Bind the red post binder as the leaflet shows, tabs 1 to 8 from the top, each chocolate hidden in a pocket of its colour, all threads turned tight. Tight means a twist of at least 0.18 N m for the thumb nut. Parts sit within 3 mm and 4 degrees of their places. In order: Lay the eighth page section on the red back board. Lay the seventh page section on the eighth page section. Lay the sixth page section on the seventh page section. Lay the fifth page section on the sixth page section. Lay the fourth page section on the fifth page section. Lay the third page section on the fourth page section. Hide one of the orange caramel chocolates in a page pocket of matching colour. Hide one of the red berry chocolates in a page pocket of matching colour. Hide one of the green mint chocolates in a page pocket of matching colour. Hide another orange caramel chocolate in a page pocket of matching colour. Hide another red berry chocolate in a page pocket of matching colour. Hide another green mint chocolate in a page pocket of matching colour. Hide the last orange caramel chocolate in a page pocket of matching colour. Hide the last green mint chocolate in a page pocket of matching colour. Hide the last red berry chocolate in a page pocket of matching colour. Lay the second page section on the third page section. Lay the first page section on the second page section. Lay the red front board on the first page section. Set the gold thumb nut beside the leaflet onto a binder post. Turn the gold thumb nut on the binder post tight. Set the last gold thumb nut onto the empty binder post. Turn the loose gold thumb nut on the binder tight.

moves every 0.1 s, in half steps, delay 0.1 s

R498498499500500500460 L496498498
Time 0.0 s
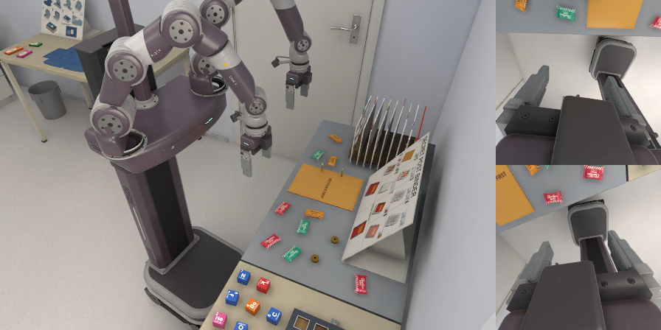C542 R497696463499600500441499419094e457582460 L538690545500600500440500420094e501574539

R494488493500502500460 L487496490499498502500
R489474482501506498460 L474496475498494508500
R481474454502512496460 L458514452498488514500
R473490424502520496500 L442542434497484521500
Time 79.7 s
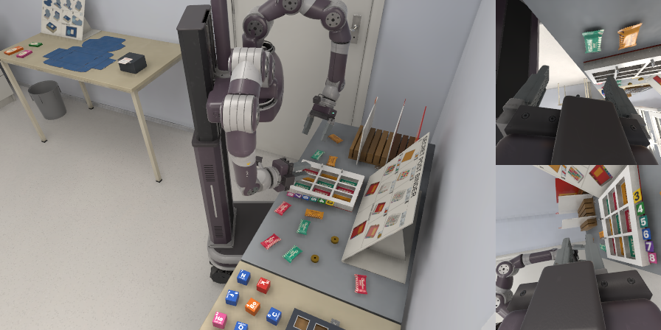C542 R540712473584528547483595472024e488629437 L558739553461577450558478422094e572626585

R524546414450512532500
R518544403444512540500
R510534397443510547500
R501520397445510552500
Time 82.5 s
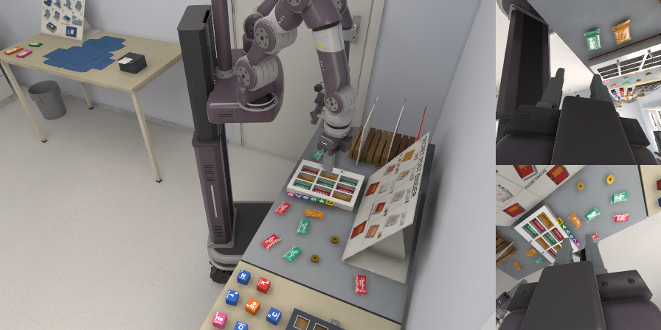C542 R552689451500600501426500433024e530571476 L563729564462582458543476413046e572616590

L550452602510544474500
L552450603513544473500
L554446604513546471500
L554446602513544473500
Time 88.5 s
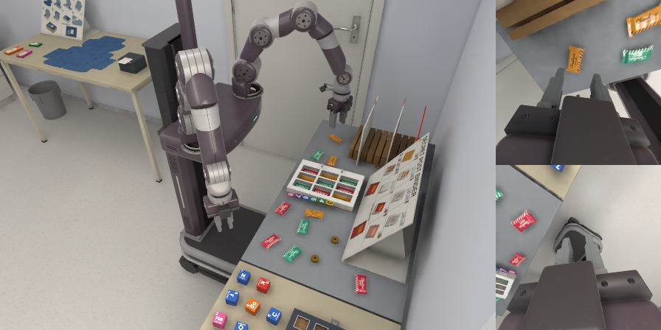C542 R470730431500600501405500470024e461610462 L585737571500600500415500447046e544623578

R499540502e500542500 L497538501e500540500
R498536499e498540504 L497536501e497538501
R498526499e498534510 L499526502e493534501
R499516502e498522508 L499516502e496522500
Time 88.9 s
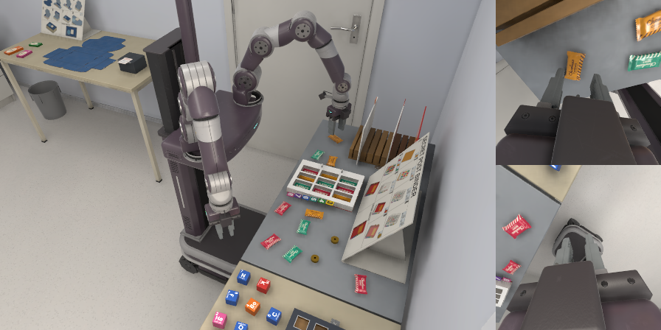C542 R470739431500600500405500470024e461619462 L585746571500600500415500447046e544632578

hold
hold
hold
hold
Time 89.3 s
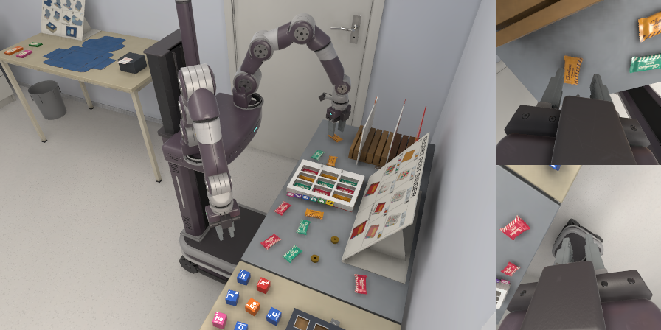C542 R470740431500600500405500470024e460621463 L585747571500600500415500447046e543635579

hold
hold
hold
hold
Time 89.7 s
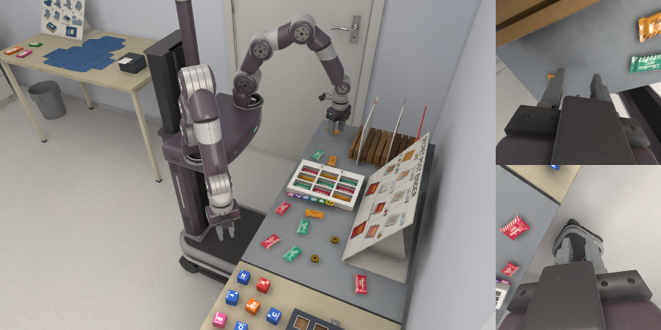C542 R470740431500600500405500470024e461621463 L585747571500600500415500447046e544635579

hold
L499480506
L501464518
L502474549500498500500
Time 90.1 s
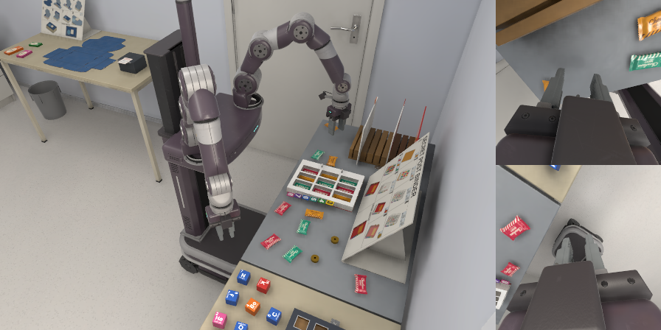C542 R470740431500600500405500470024e461621463 L585745571500600500416500447046e543634579

L502492582500496500500
R499498502 L504506592500496500500
L504514588500496500500
L502524558
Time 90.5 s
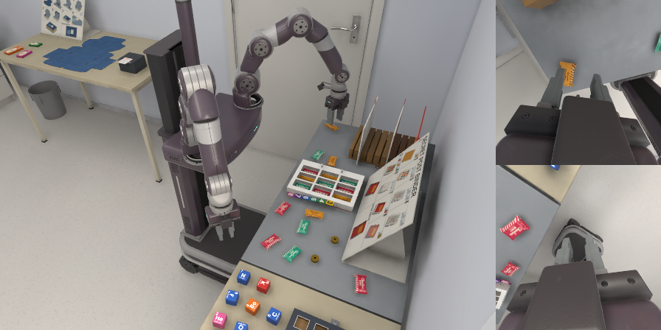C542 R470740432500600500405500470024e461621463 L586743588500600500417500444046e542632587

L500530529
L498522510
hold
L499500502500500500500
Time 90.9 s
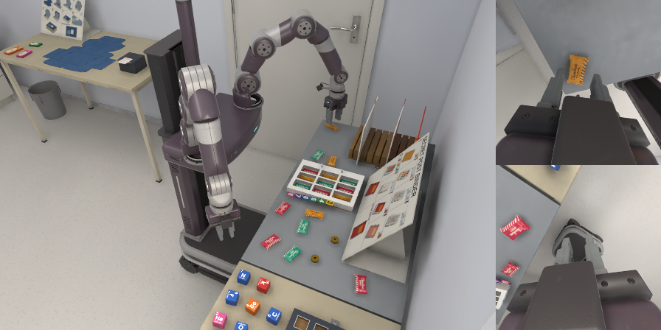C542 R470740431500600500405500470024e461621463 L586748594500600500417500444046e545635592

L500498500
hold
hold
hold
L497498501
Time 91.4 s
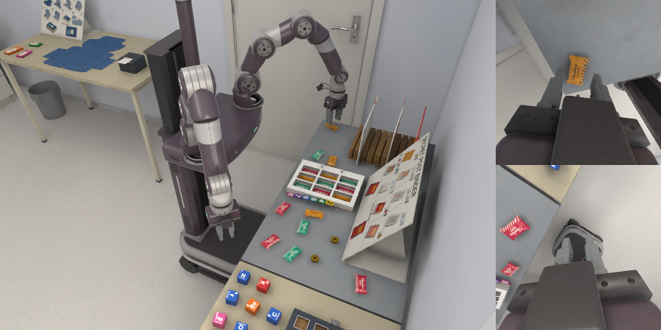C542 R470740431500600500405500470024e461621463 L586748594500600500417500444046e545635592

L497496503
hold
hold
hold
L498514504500498500500
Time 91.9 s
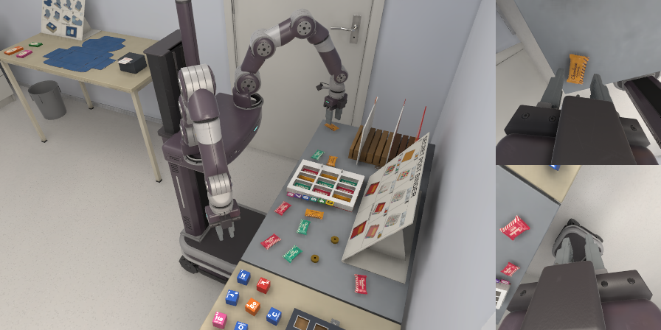C542 R470740431500600500405500470024e461621463 L586748594500600500417500444046e545635592

L497528507
L496534509500498500500
L495532506
L497526503
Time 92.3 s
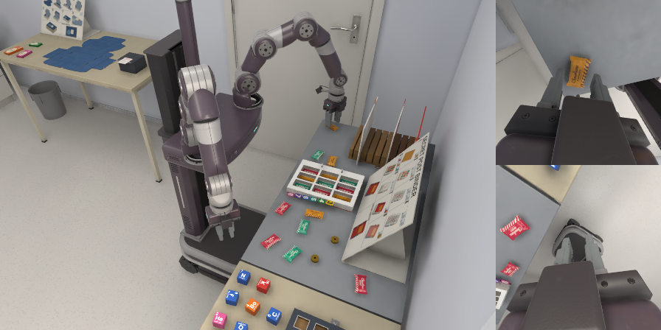C542 R470740431500600500405500470024e461621463 L586753595500600500418500443046e547638593

L497518501
L497510501
hold
hold
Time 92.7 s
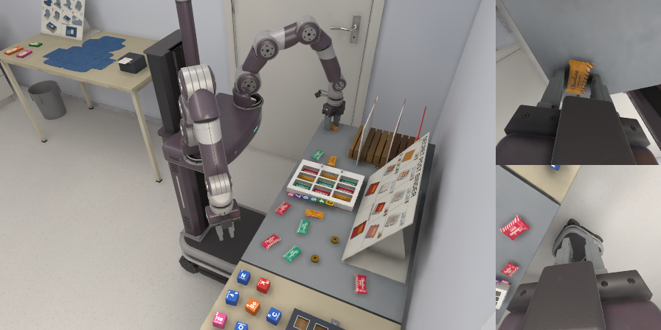C542 R470740431500600500405500470024e461621463 L586758595500600500418500443046e550641593

L499498502500500500484
hold
hold
hold
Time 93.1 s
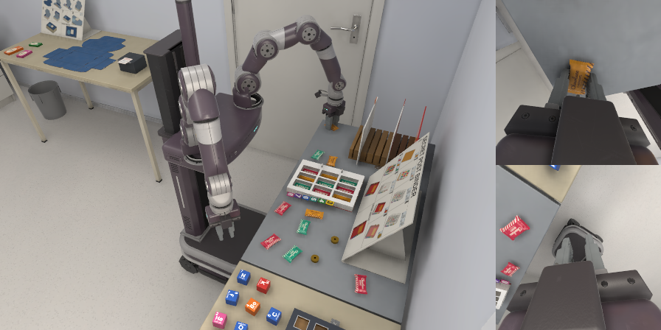C542 R470740431500600500405500470024e461621463 L586758595500600500418500443032e549641593

L498500499500500500497
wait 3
L498476499
L497452492500498500500
L489448457500492500500
L480456418500488500500
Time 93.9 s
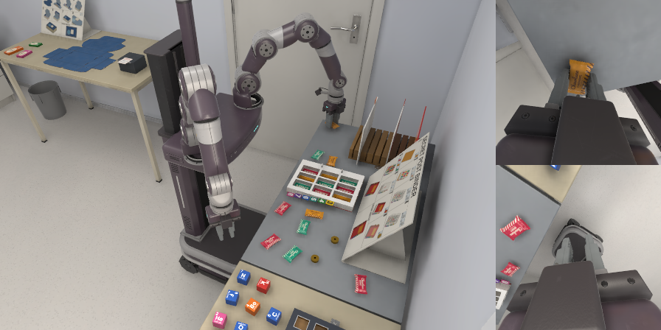C542 R470740432500600500405500470024e461621463 L586754595500600500418500443032e547638592

L477470397500486500500
L476482390497484501500
L473486386497482501500
L472486388499482502500
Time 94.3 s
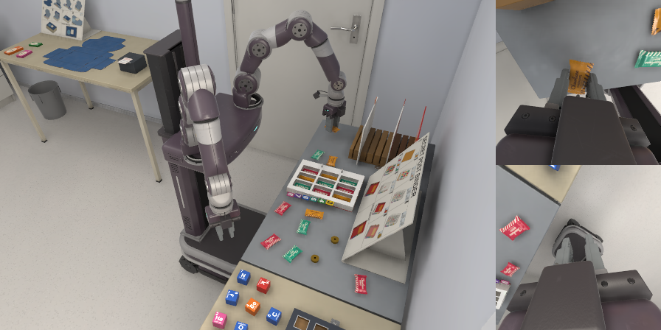C542 R470740431500600500405500470024e461621463 L581746574500600500425500434032e541632580

L473484386497482501500
L473482386497482501500
L472482388497484501500
L473482386497484501500
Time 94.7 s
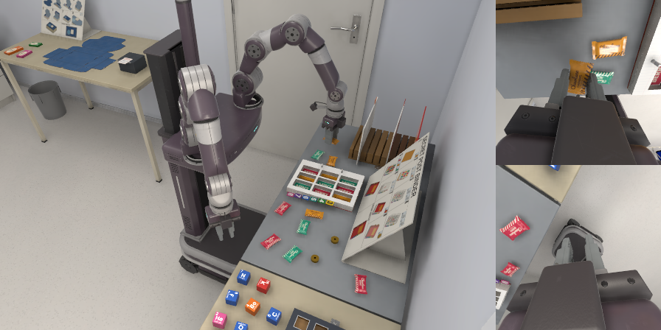C542 R470740431500600500405500470024e461621463 L575742549500600501435501424032e536631567

L474488385497482501500
L475496387497482501500
L479512391497482501500
L483526402498482499500
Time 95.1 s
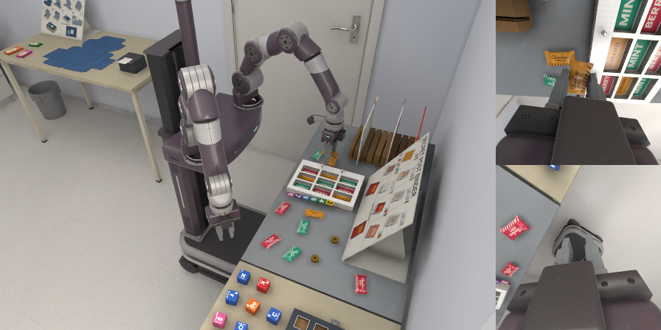C542 R470740431500600500405500470024e461621463 L569740524500600501445500416032e532634555

L489534433498486499500
L494534464497492501500
L498522486
L499508497
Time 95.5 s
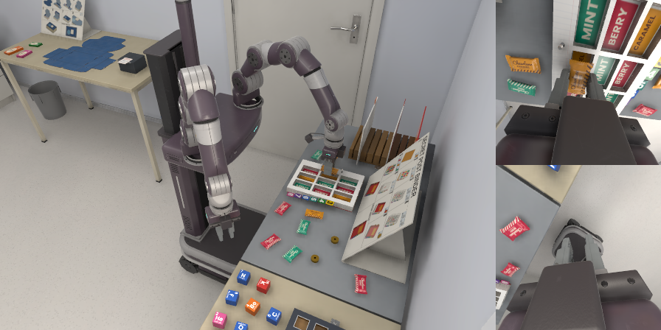C542 R470740431500600500405500470024e461621463 L567747508500600501454501411032e533641545

hold
hold
L501504503
L503510503501500498500
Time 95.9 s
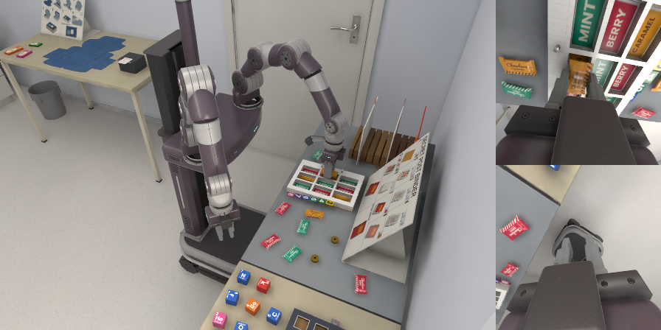C542 R470740431500600501405500470024e460621463 L567748508500600500454500411032e533642544

L503512503
L501510503
hold
hold
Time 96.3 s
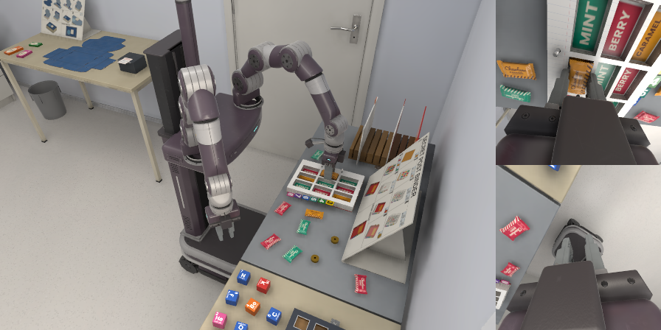C542 R470740431500600501405500470024e461621463 L567751508500600500454501411032e534644543

hold
hold
L499498502500500500514
hold
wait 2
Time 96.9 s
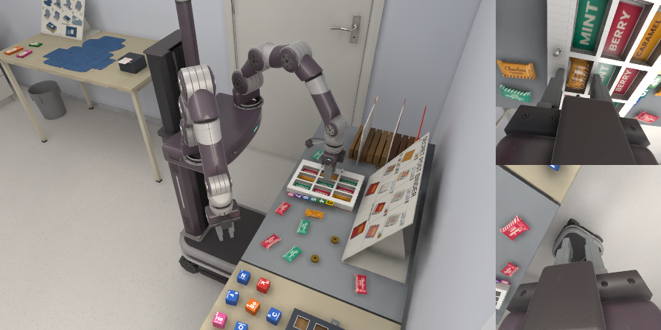C542 R470740431500600501405500470024e461621463 L567751508500600501454501411046e534644543

L498494504
L498474504
L495452497500506500500
L473450481500530500500
L450462466500556500500
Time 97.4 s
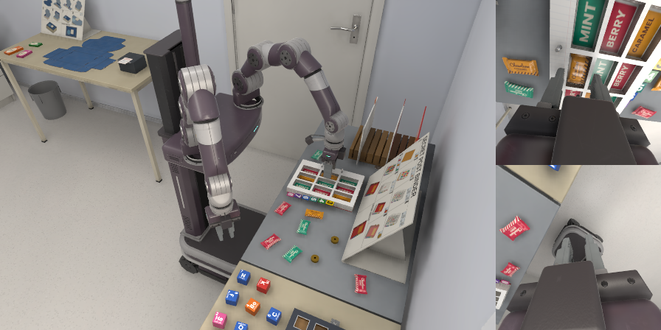C542 R470740431500600501405500470024e461621463 L567745508500600500453501412046e532641545

L434480457500570500500
L430496452500576500500
L429502450499578502500
L430502450499578502500
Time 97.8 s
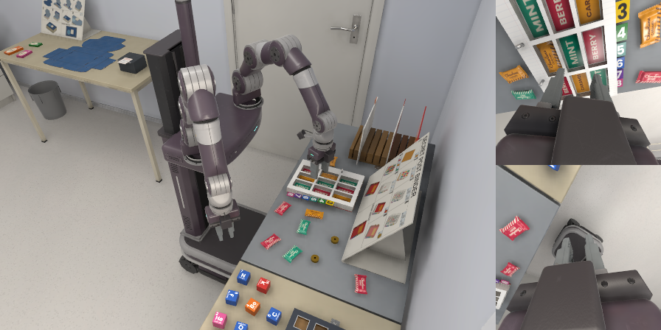C542 R470740431500600501405500470024e461621463 L556740500501600501421501439046e524638541

L430504452499578502500
L430506452499578502500
L429506450497580501500
L428508451497578501500
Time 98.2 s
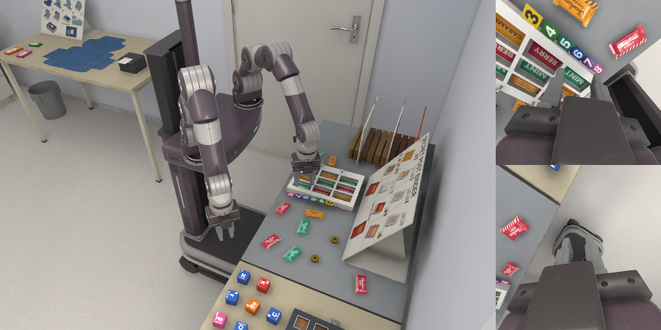C542 R470740431500600500405500470024e461621463 L538742487500600501400500502046e516640535

L431508453499574502500
L436510457499568502500
L453520468497550501500
L472528480498532499500
